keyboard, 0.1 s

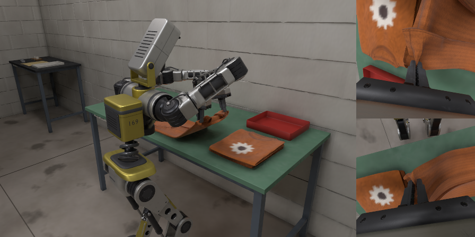R 104 538 1348, 0 100 0, -70 0 71, 8. L 252 539 1499, 20 96 -20, -67 29 69, 3. Base. Camera 1506, -1 36 93, 100 2 0

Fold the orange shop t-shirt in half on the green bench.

R> d5 r9 s6 x1 L> d5 r9 s5 k1 l1 x1
